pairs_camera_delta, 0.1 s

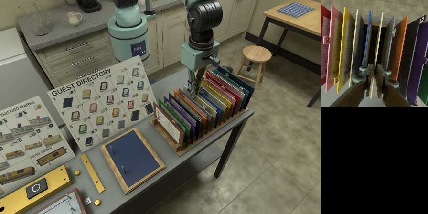R 154 -69 873, 3 67 75, -82 44 -36, 10. Base. Camera 1618, -4 -67 -74

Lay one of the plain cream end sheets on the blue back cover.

position x=+0 y=+0 z=+0 grip=-10
